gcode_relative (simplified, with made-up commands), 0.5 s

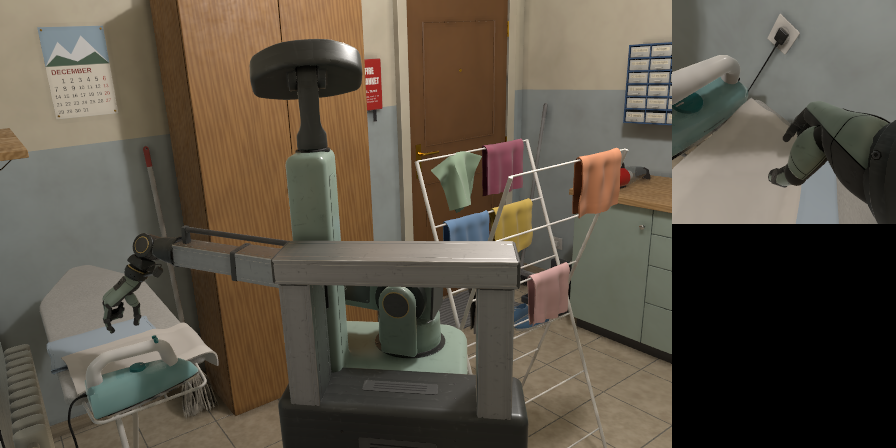R 120 806 992, 7 4 -100, -71 70 -2, 32, tips 15 14 125, 15 79 125, 6 43 74, -10 40 66. Camera -1105 -122 1656, 93 23 -28, 22 -97 -7

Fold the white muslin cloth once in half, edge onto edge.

G91 G1 X-61.1 Y45.6 Z-36.5 A-3.1 B2.8 C0.0 S32.6
